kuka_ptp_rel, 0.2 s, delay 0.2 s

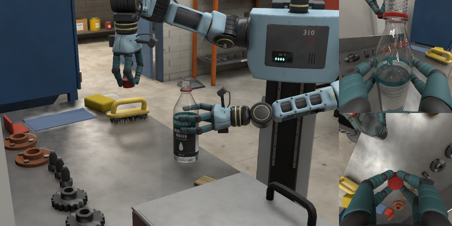R joints -45 118 53 73 -72 99 -165, 490 -461 1138, -1 1 -100, 99 -15 -1, 4, tips 18 -11 131, 19 10 128, -19 13 134, -19 -13 129. L joints 73 -3 -103 72 -138 -12 -56, 428 -308 1011, 7 -99 -11, -100 -7 1, 63, tips 19 36 131, 19 -43 131, -19 -44 131, -19 35 131. Torso joints 720. Camera 1670 -53 1497, -91 -22 -35, -24 97 0

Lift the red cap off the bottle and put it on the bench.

R: PTP_REL {A1 -1.75, A2 -0.13, A3 -5.53, A4 1.60, A5 1.08, A6 -7.26, A7 8.10}
R: GRIP(0.0)
L: PTP_REL {A1 0.05, A2 0.06, A3 0.03, A4 0.10, A5 0.01, A6 0.04, A7 0.02}
L: GRIP(48.2)
